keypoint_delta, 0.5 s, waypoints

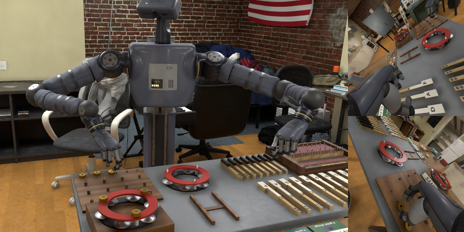R -215 538 1225, 0 100 0, 78 0 -63, 30, tips 16 25 124, 24 70 125, 6 70 125, -10 40 65, -21 39 59. L 383 452 1135, 0 100 0, 82 0 57, 31, tips 16 -15 107, 16 -79 108, 6 -44 74, -9 -40 66, -21 -39 59. Base. Camera 584, 1 27 96, 100 -3 0

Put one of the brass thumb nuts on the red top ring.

R500519500497500503504500497t499497501i500501500m501501501r500500501l500500500 L500500500496500497504500503t500500500i500500500m500500500r500500500l500500500
